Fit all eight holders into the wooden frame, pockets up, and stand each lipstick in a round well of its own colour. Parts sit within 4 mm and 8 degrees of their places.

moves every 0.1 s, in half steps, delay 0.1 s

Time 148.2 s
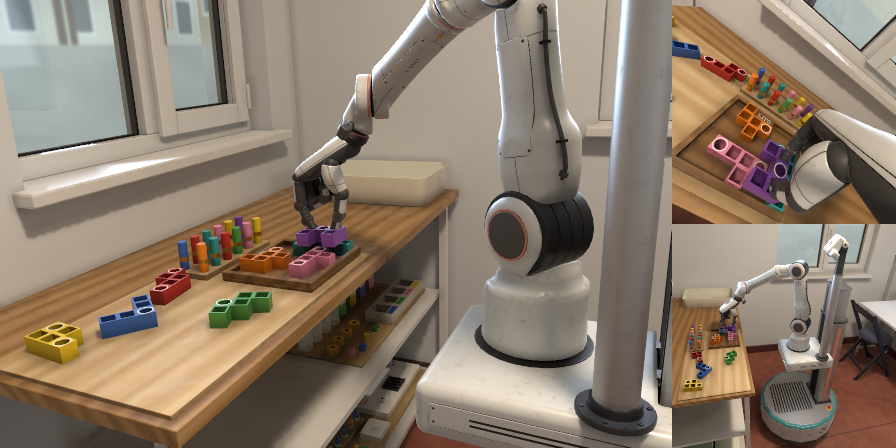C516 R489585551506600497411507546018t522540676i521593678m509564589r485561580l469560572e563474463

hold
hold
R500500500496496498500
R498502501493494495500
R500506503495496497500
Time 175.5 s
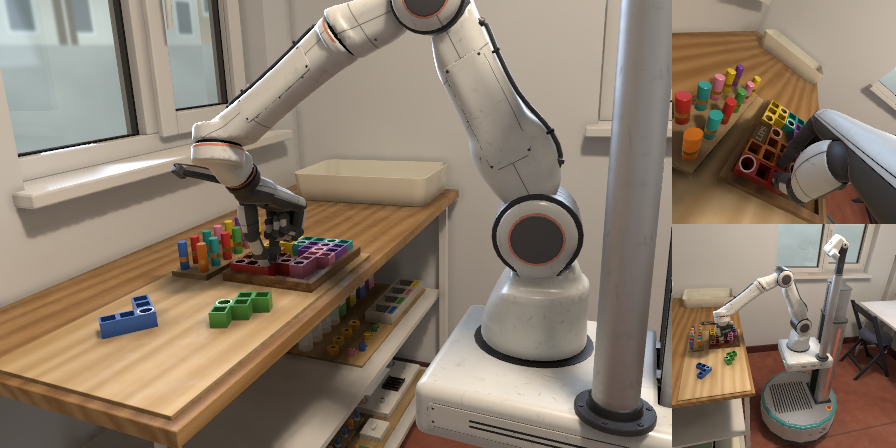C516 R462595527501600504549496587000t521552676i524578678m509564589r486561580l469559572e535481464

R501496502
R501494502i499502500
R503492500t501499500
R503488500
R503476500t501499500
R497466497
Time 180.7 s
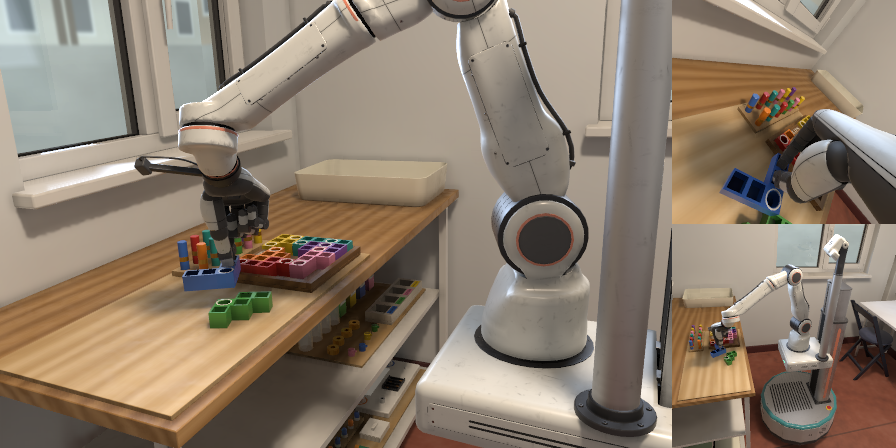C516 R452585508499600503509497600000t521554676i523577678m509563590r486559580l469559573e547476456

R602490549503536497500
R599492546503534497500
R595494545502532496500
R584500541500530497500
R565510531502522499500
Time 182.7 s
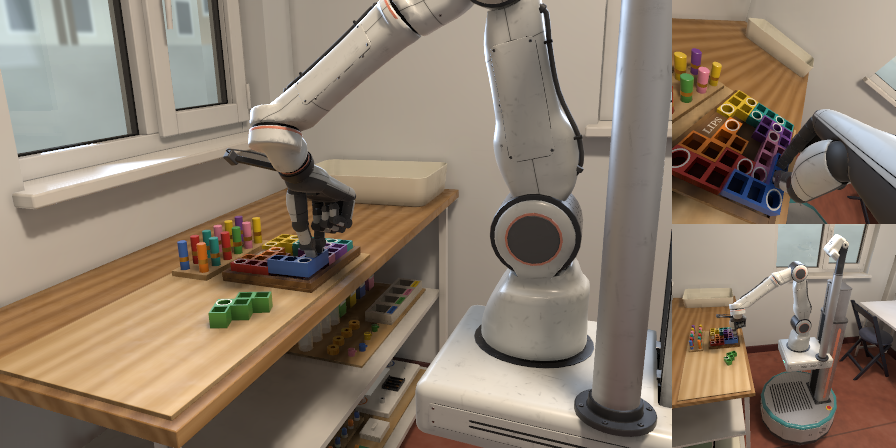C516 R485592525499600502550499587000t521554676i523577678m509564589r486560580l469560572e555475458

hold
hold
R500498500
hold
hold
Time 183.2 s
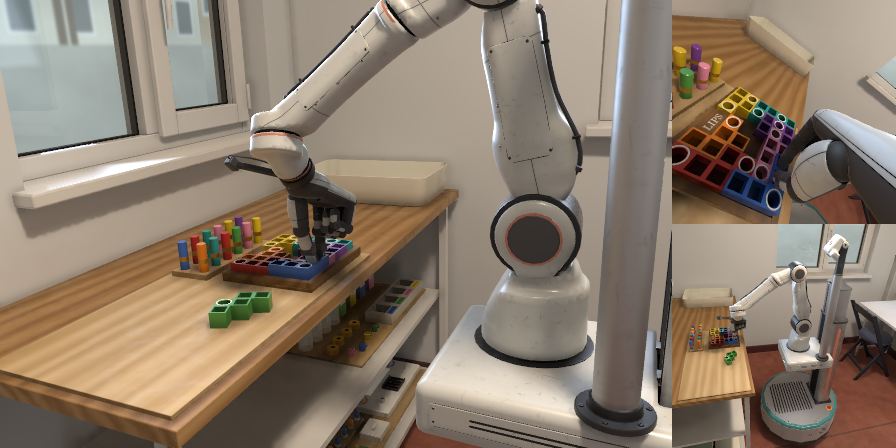C516 R485594525498600502550499587000t521554676i523577678m509564589r486560580l469560572e555475458

hold
R502504499501502502500t501505498i501494498
R503508497t501500500i500499500
R502506499t500499500i500501500
R502502499t500499500i500502500
Rt500499500
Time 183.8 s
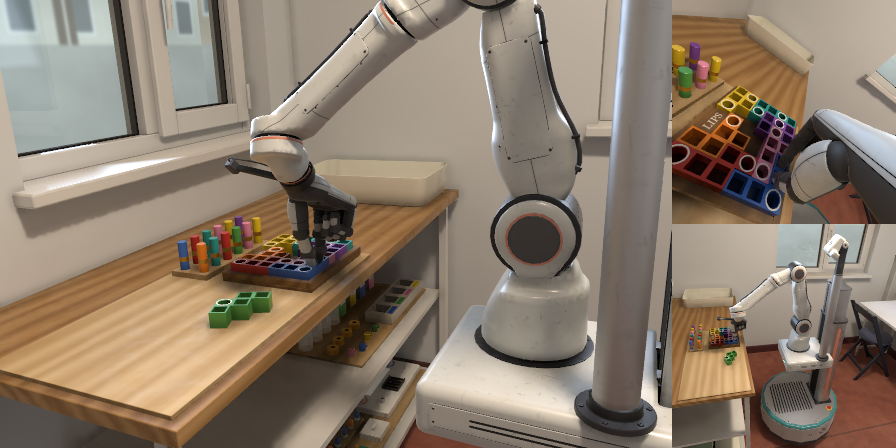C516 R485595524498600503550499586000t521553676i523578678m509564589r486560580l469560572e554475458

R500498500
R501496502
Rt500499500
R503492500i499502500
R503488500
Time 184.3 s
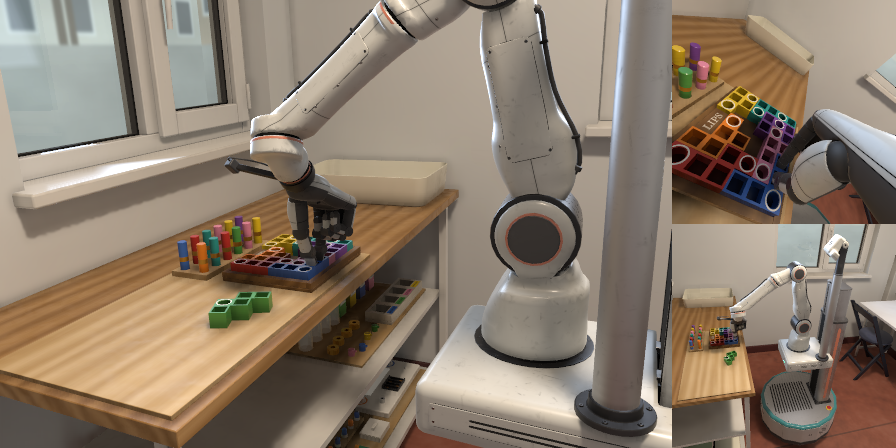C516 R485594524498600502550499586000t521552676i523579678m509564589r486560580l469560572e554475458

R500478500
R497470497i500502500m500500503r500499502l500499502
R487464482502496499500m500498509r500496505l501497507
R473466463502490499500t500500501i500501500m499498516r500497514l501496512
R456476443502482499500t500502500i500496499m499498512r500499511l501497509
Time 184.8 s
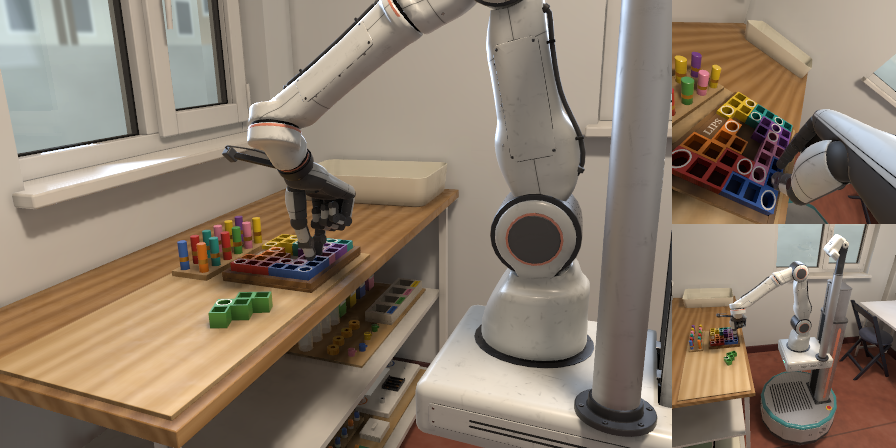C516 R483587522498600503548498588000t521552676i523582678m509563595r486557584l469557577e558474456

R445490431499478498500t500500501i500499500m500500507r500500508l501499505
R443498425499478498500m500500502
R441500424499478498500t500499500r500500501
R441504424499478498500
R443508425497478500500
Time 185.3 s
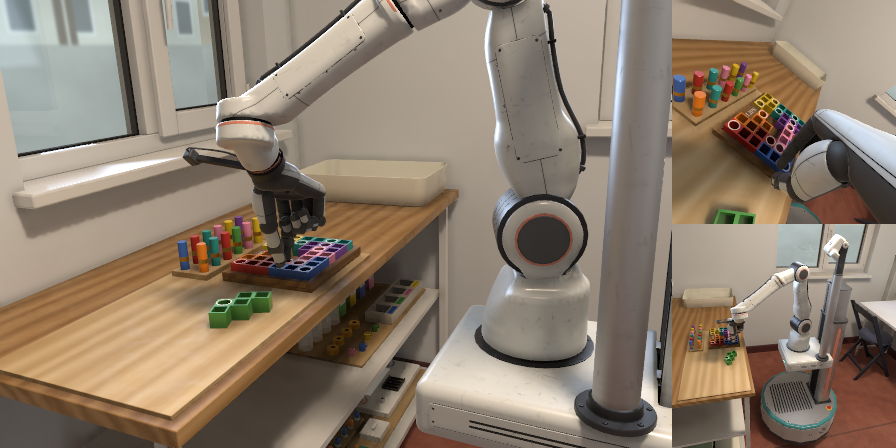C516 R468585502500600504530496595000t521552677i523580678m509562606r486557594l470555584e553475454

R447514430497478500500
R452516439497480500500
R466524458497486500500
R482526476497492500500
R494518490
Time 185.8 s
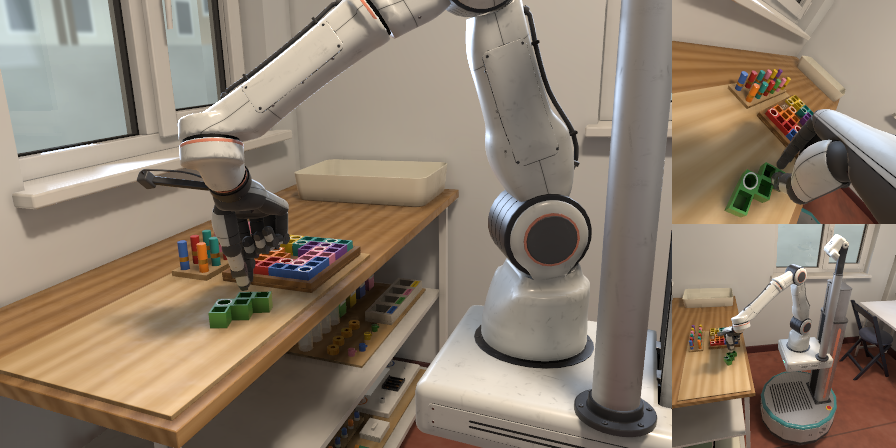C516 R456590487501600504514496599000t521552676i523581678m509562606r486557594l470555584e545477451

R499506498497498503500
hold
hold
R503512500
R503526500
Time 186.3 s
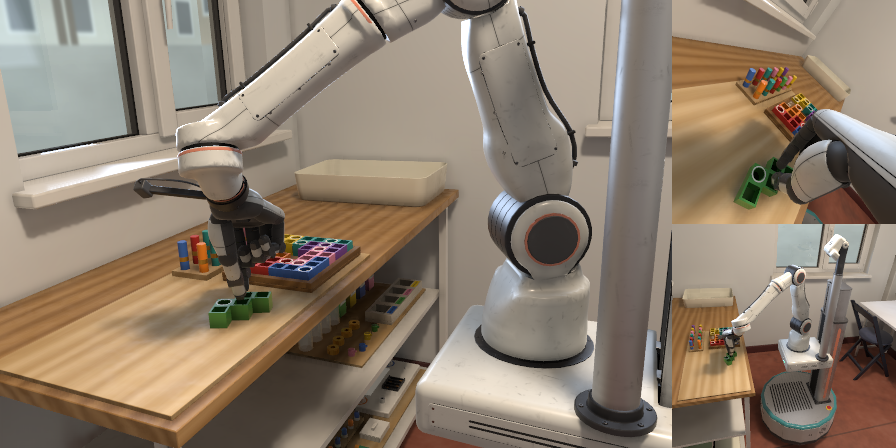C516 R455592486500600503513497599000t521552676i523581678m509562606r486557594l470555584e544477451

R503526500
R501518502501500502500
hold
hold
R503502500t500498501i500499501
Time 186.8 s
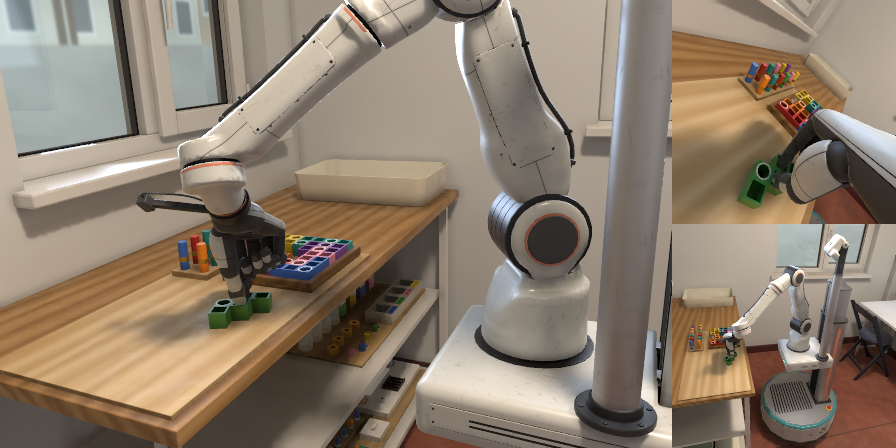C516 R455597486500600503513497599000t521553676i523580678m509562606r486557594l470555584e542477451

Ri500497501
Ri500496500
Rt500501500i500497499
Rt501505499i501494498m500500498r500500498l500500499
Rt501510497i501491497m500499495r500500496l501500496
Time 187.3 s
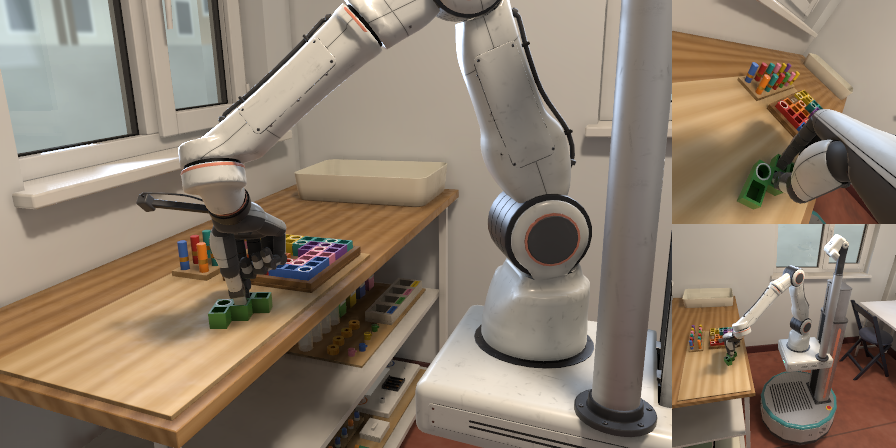C516 R455597486500600503513497599000t521553677i523577678m509562605r486557594l470555584e542477451

R501500502t501513496i502488496r500500496
R502490506500504500500t501512496m500500495r500500496l501501496
R505478512500510500500t501512496i502488495m500500495r500500496l501501496
R507474518498518501500r500500496
R510476526498524501500i502488496m500500496r500501496l500501497
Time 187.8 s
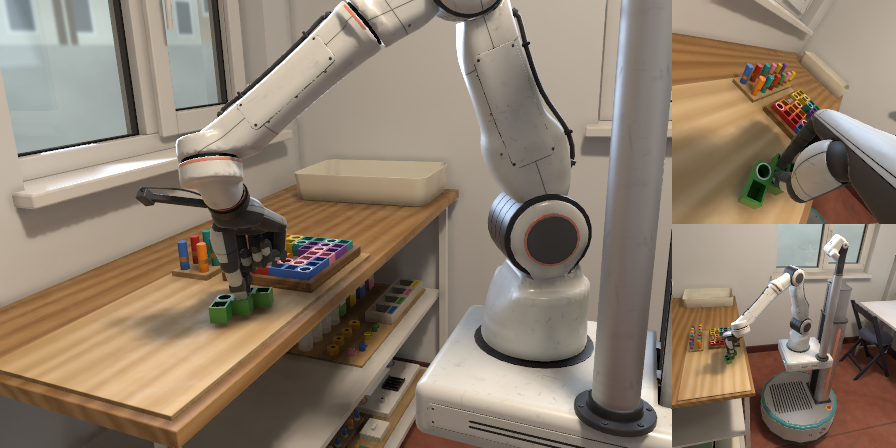C516 R456593488499600503520497598000t521554676i523577678m509561597r486557587l470556578e543477452

R512480532498530501500m500500496r500501496l500501497
R510480536498534501500
R512482538498536501500m500500496r499501496l500501497
R513482539498536501500
R514484538498536501500m500501497r499502498l500501498
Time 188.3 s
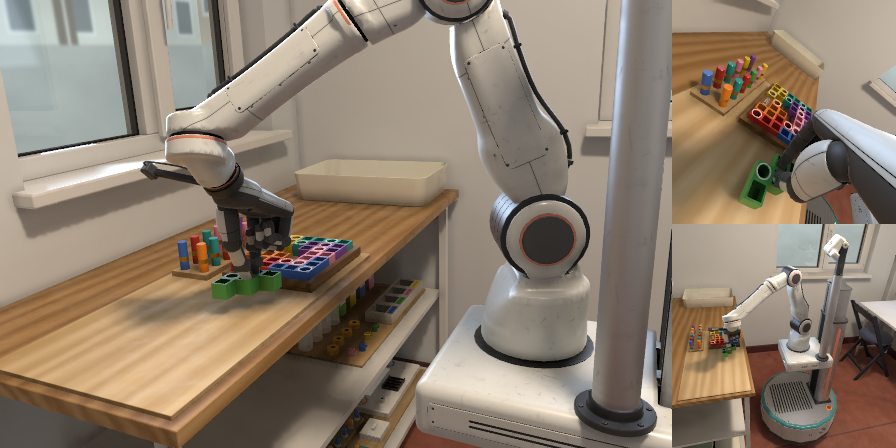C516 R458589497498600501550500587000t521554676i523577678m509562592r486558581l469558573e539479455

R513486536498536501500
R513486539497536500500m500502498r500502499l500501499
R513488539497536500500
R513488539498536501500r500502499
R513488536498536501500
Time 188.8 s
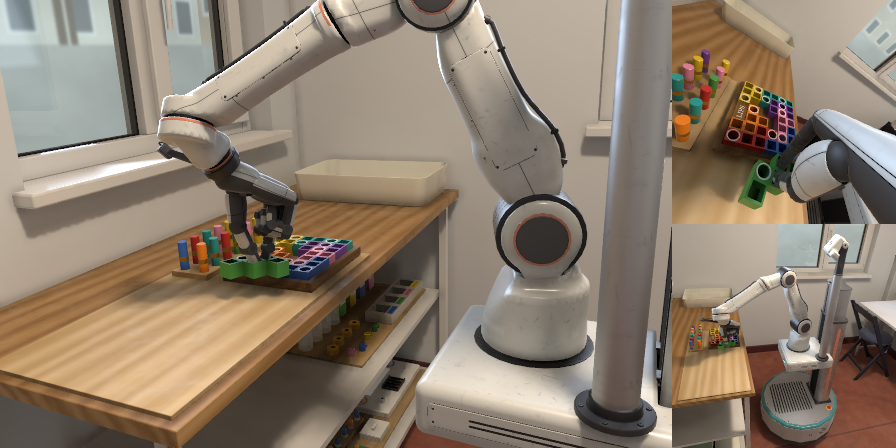C516 R462585507497600500576502565000t521554676i523577678m509564589r486560580l469559572e534481460

R513488536497536500500
R514488538497536500500
R514490538497534500500
R514490538497536500500
R513490536497536500500
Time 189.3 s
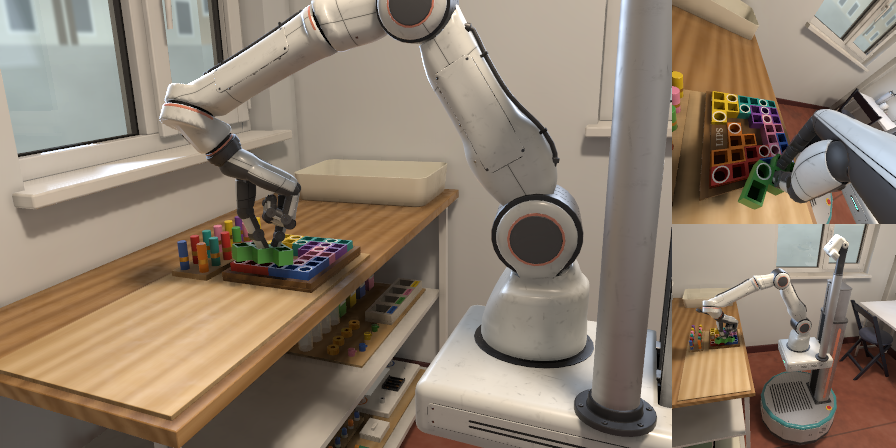C516 R465582517496600498594504535000t521554676i523577678m509564589r486561580l469559572e529484467

R513490536497536500500
R514490538497536500500
R514492538497534500500
R513492539497534500500
R513492536497536500500
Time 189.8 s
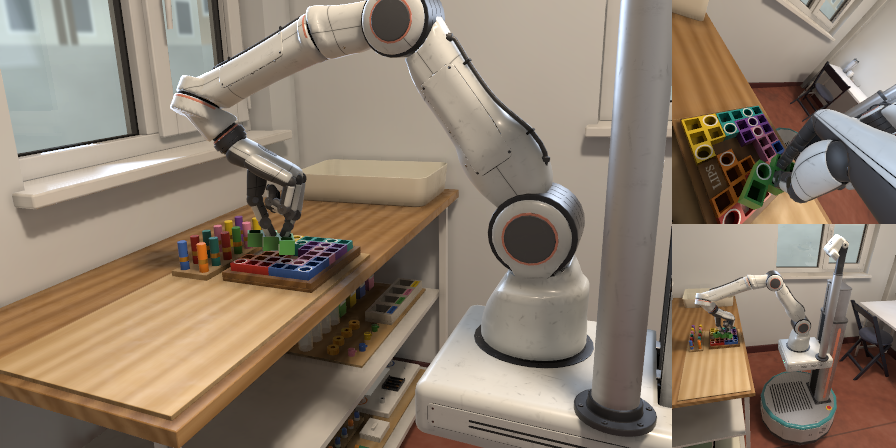C516 R468580527496600496600504502000t521554676i523577678m509564589r486561580l469559572e525489476

R513494536497536500500
R513496536497534500500
R513498536497534500500
R513500536496536501500
R513506533496534501500
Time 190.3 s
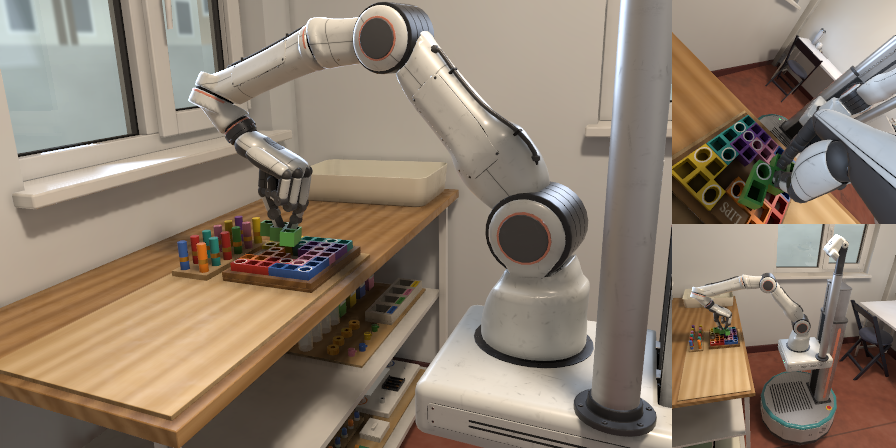C516 R471579537495600494594503467000t521554676i523577678m509564589r486561580l469559572e523495487

R512512532497530500500
R508524522499520498500
R508530515500514500500
R504520505
hold
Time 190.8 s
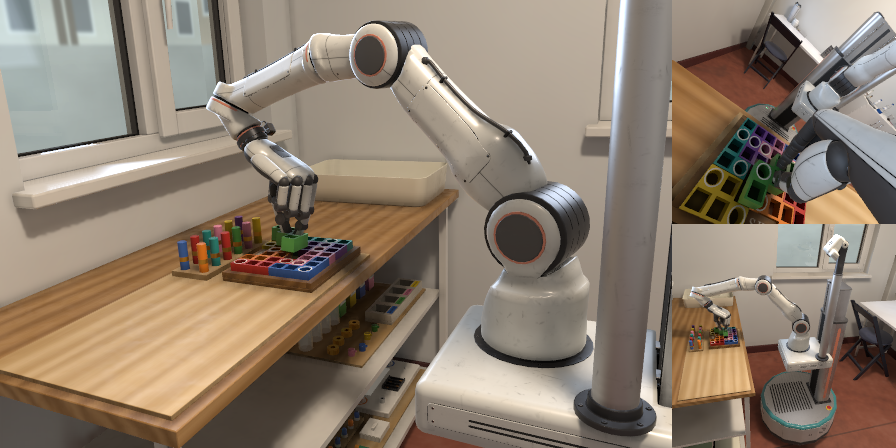C516 R473585543494600494587502451000t521554676i523577678m509564589r486561580l469559572e522500493

R502496499
hold
hold
R503500497
R502504496502500499500
R502508496
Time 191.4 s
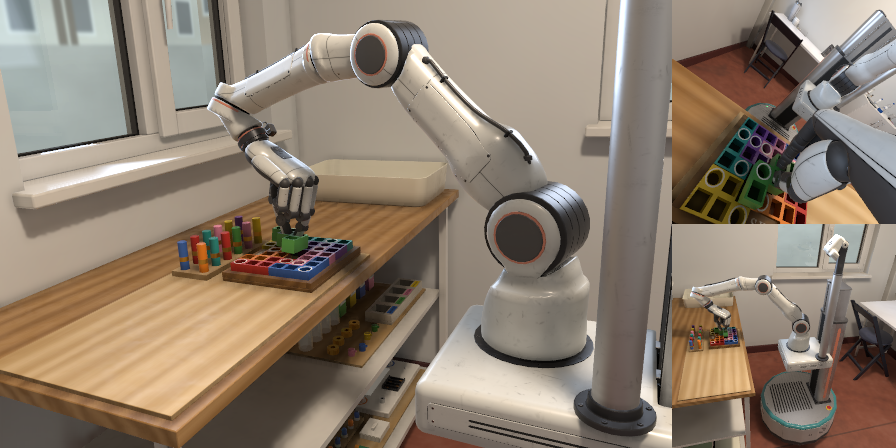C516 R473586543494600494587502451000t521554676i523577678m509564589r486561580l469559572e522499493

R503510497
R507506502
R508502503t502512497
R507506502
R503510500502500499500
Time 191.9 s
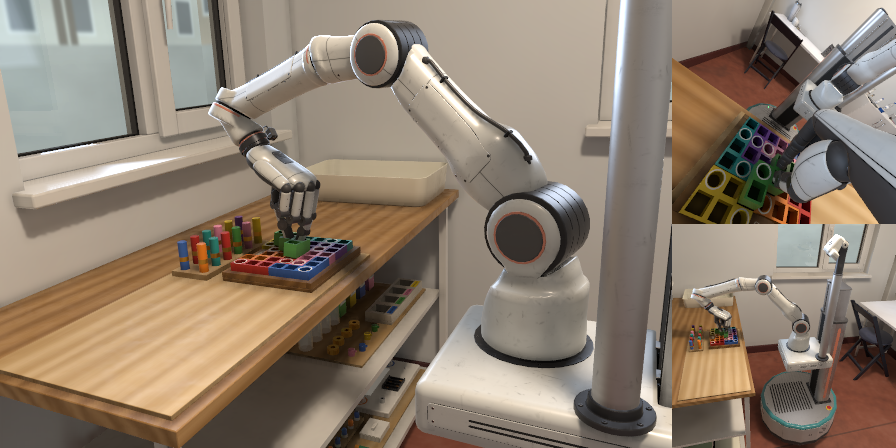C516 R474588543494600494587502451000t521554676i523577678m509564589r486561580l469559572e522499493

R496506498505502488500
R489500496508502479500
R492504497507500483500
R499512498
R500516497
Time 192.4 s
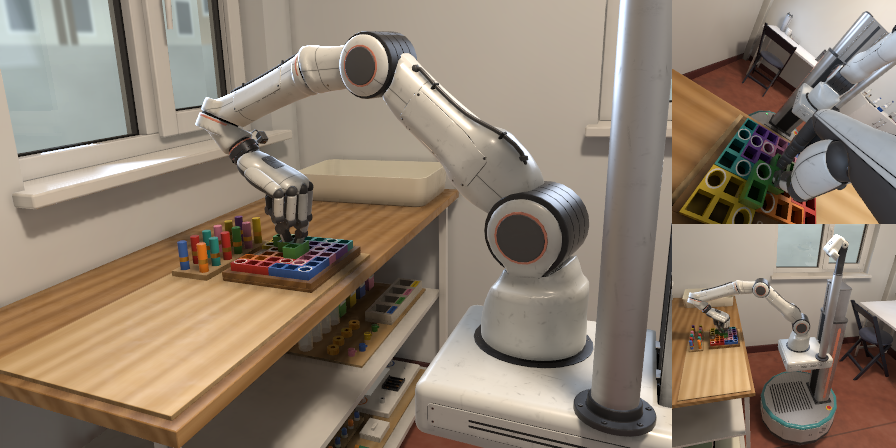C516 R473590543505600499587495450000t521554676i523577678m509564589r486561580l469559572e517504493

R500518497
R500510497
hold
hold
hold
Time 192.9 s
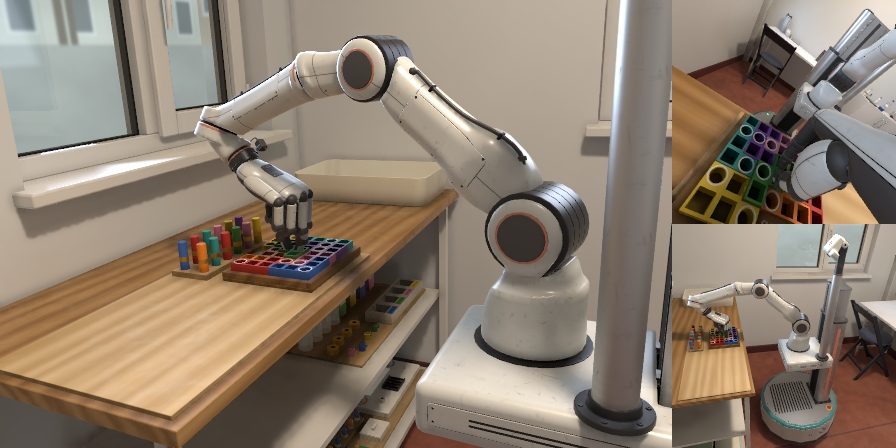C516 R473593542505600499587495450000t521554676i523577678m509564589r486561580l469559572e516505494

hold
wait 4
R502504499498500501500t501506498i501494498
R502508499t499500500i500499500
R503508500t500499500i500501500
Rt500499500i500502500
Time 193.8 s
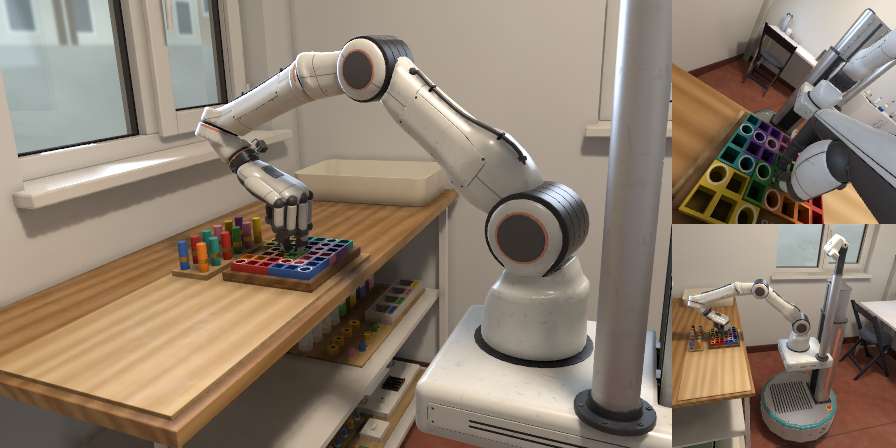C516 R473594542505600498587495451000t521553677i523578679m509564589r486561580l469559572e516505494

R502498499t501498500i500502500
Rt500498500
R502496499t500498500
R504494499t500498500
R504492499t500498500
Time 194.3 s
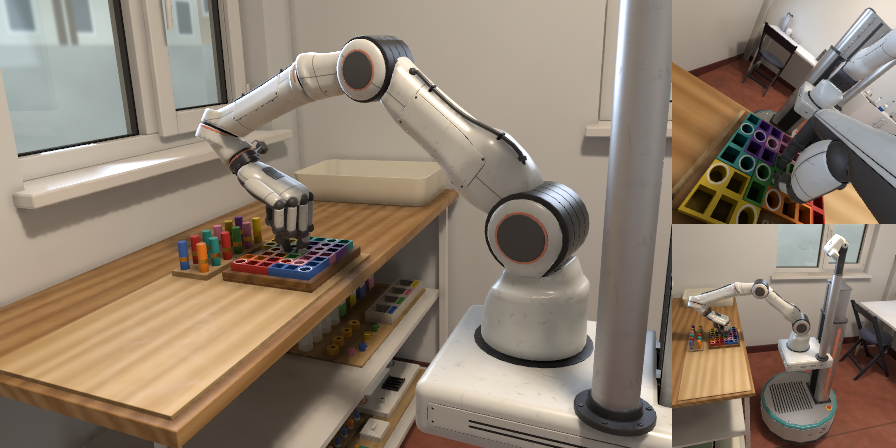C516 R473594542505600498587495451000t521551677i523579679m509564589r486561580l469559572e517504494

R502488499i499502500
R500476500
R498464501500496500500t500501500m500498504r500498503l501498503
R495464507498486501500t500502500m500497506r500496505l500498505
R492472512498478501500t500499500i499504500m500499511r500497509l501497508
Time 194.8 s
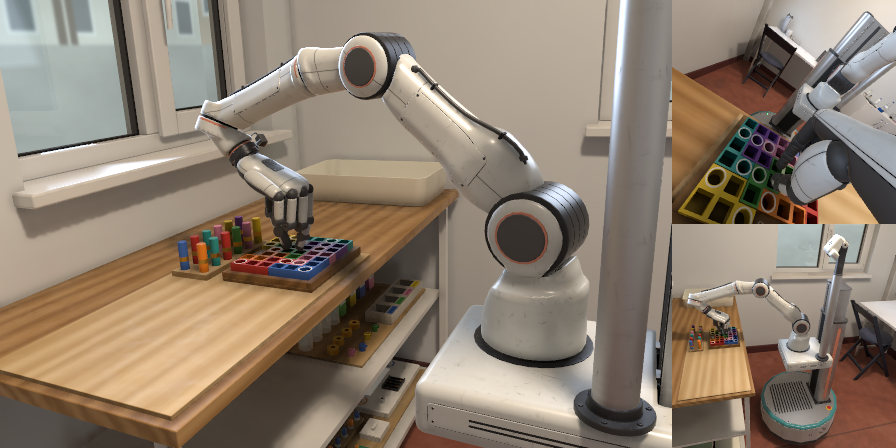C516 R472588543504600498588495453000t521550677i523581679m509563592r486560581l469558574e517503493

R489478518500470500500t500493500i499508499m500500509r500499505l501498507
R489482521501464502500t500487500i499513499r500500503l501500504
R487486522501462502500t500485500i499515500m500500503r500500503l500500502
R486486523501462502500m500500503l500500503
R486486523501462502500r500500503
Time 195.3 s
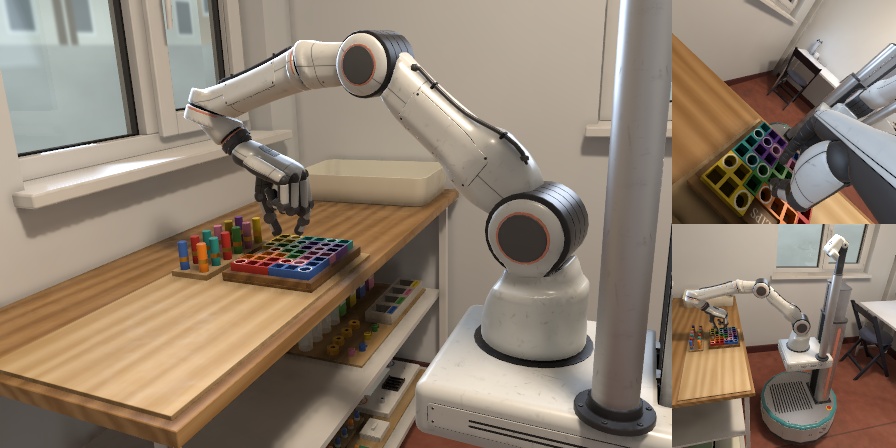C516 R469583548503600498598497482020t521537677i522596678m509562603r486557589l469556582e516503490

R487488525503462500500m500500502r500500503
R487488522503462500500r500500503l501500501
R486490520501462502500
R487488522503462503500
R487490522503462503500
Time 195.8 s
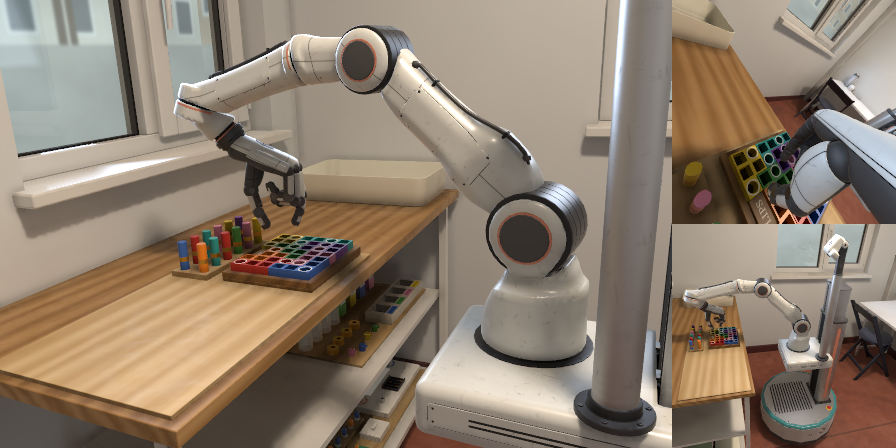C516 R465580555503600500598497519025t521534676i521599678m509562605r486557594l470556584e517500487

R486490520501462502500
R486490523503464500500
R486490523504464502500
R487490522503462503500
R486492520501462502500
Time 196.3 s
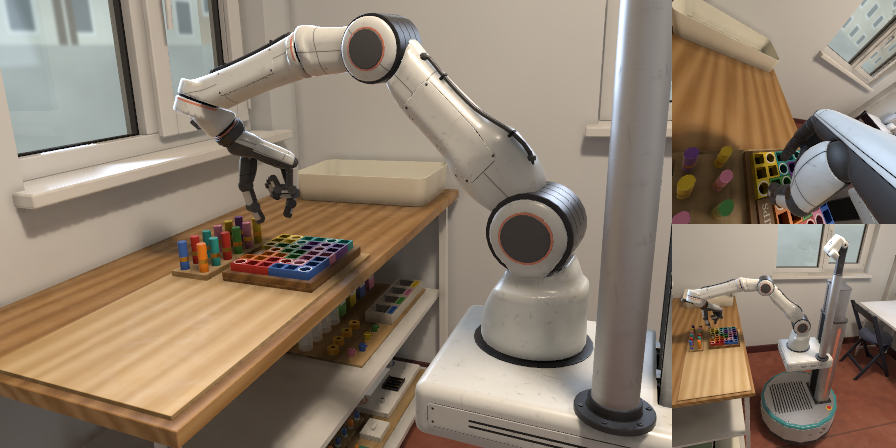C516 R461578561502600502585497552025t521534676i521599678m509562605r486557594l470556584e520496484

R487492522503462500500
R487492522503462500500
R487490522503464503500
R487492522503462503500
R487492522504462502500
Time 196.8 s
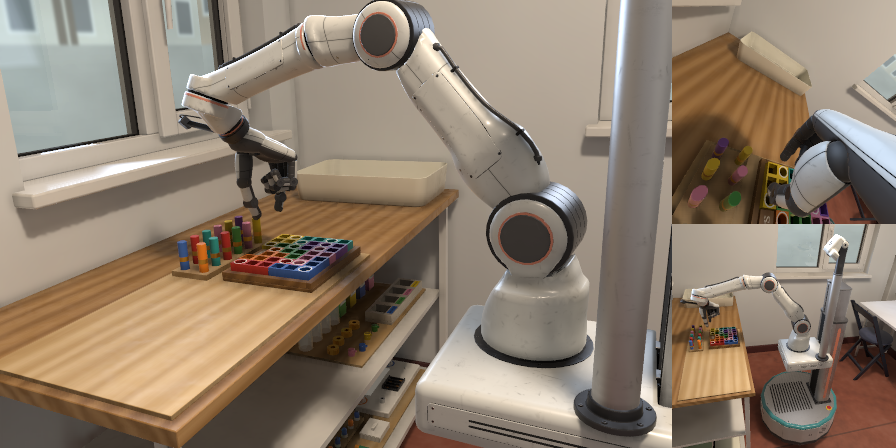C516 R457577568501600503561497579025t521534676i521599678m509562605r486557594l470556584e525491481

R487494522503462500500
R487492522501464502500
R489494523503464503500
R489494523504462502500
R487496522503462500500
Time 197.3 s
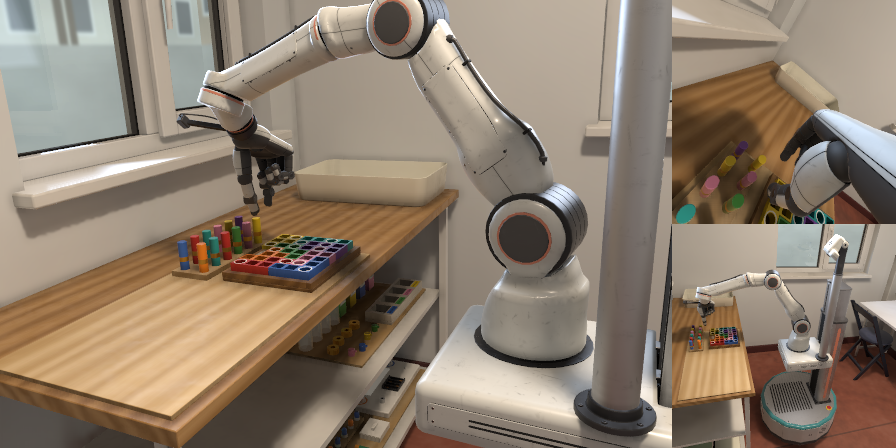C516 R452575574501600505529495596025t521534676i521599678m509562605r486557594l470556584e530488480

R487496522501464502500
R490500522501466502500
R490504519503468503500
R492510515503474503500
R497514508501482502500
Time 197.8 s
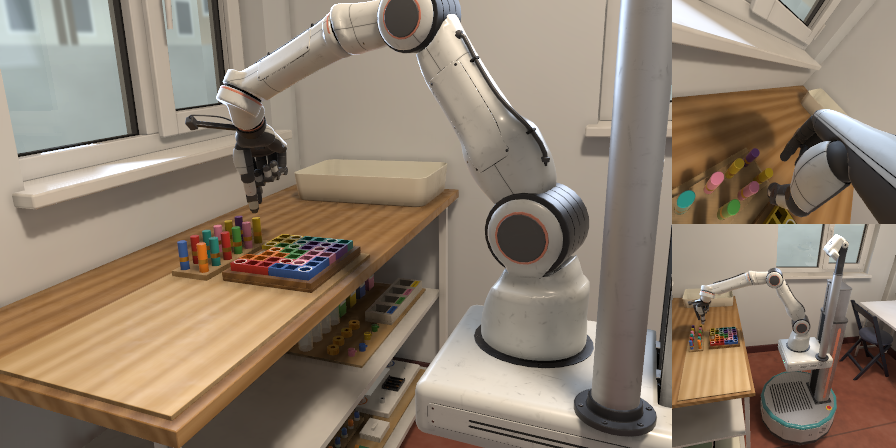C516 R449576580500600506497494600025t521534676i521599678m509562605r486557594l470556584e533487481

R500510506
hold
hold
R502498499501500502500
hold
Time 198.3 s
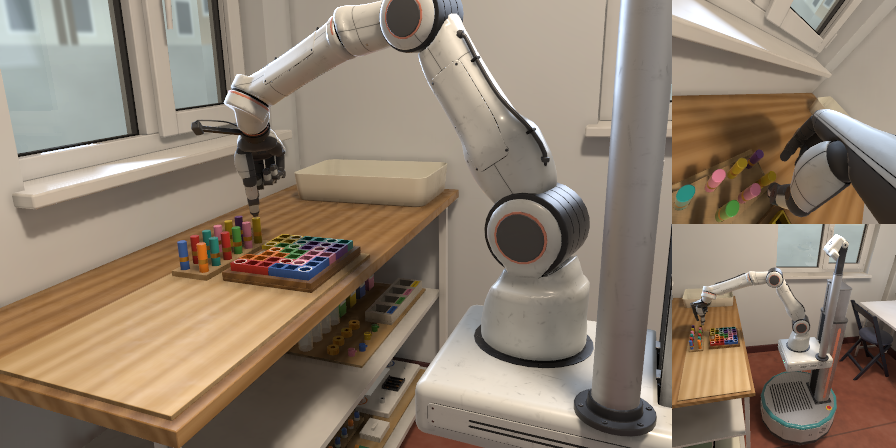C516 R448578581499600507491493599025t521534676i521599678m509562605r486557594l470556584e533487482

hold
R502510499t501503500i500496500
R502520499t500508500i500491500
R502526499t501512500i501487500
R502522499t500511500i500492500
